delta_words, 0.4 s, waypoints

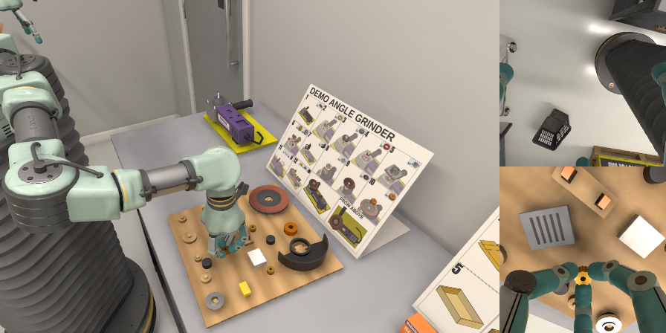R -58 611 485, 0 100 0, 52 0 -85, 13, tips 0 -14 146, 12 7 146, -13 8 146. L -786 325 1147, 0 100 0, 95 0 -32, 142, tips 0 82 147, 71 -41 147, -71 -41 147. Base. Camera 663, 0 61 79, 100 0 0

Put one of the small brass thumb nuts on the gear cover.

R up 9 away 9 tipaway 0 close 13t500508496i490494495m510494495 L right 0 tipaway 0 B500500500
